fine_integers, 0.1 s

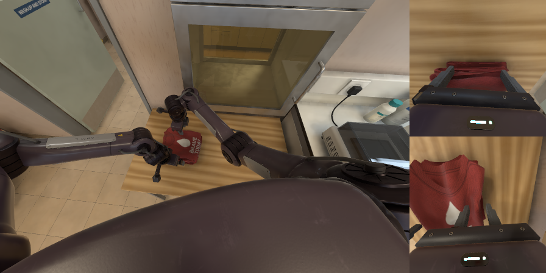R 560 -7 116, 9 -4 -99, 89 -44 10, 38. L 407 80 84, 22 -11 -97, 47 88 1, 110. Base. Camera 122 -16 741, 50 -13 -86, -26 -97 0
56049,-683,11550,25958,16160,863,3815,40688,7989,8444,7073,28083,-810,10975,0,0,0

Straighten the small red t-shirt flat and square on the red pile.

56090,-307,12377,25757,16201,1321,4515,40656,7996,8438,7075,28081,-812,10974,-4,-6,0
